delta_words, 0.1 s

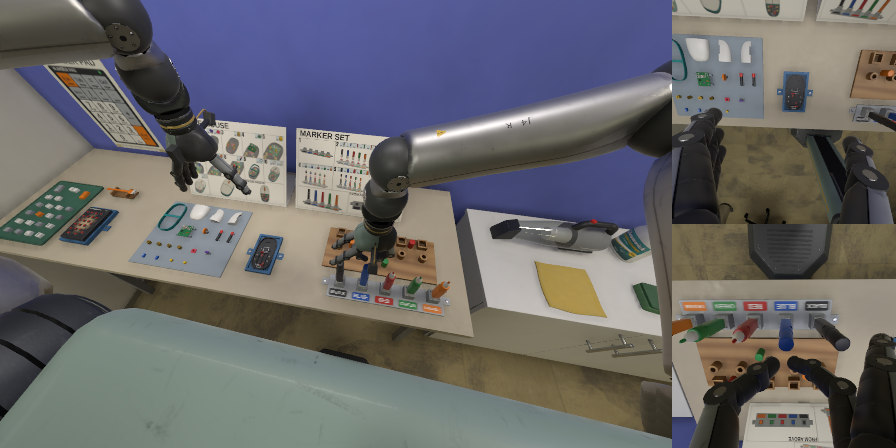R 88 520 267, 1 100 0, -99 1 10, 7, tips 0 -14 144, 23 93 137, 0 11 145, -23 93 137. L -286 378 388, 0 100 0, 98 0 -21, 126, tips 0 76 145, 23 -74 147, 0 -74 147, -23 -74 147. Base. Camera 707, 0 81 58, 100 0 0

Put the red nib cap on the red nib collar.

R right 23 down 7 away 29 ccw 11 open 21t500491500i500507493m500511501r500508493 L right 0 B500500500
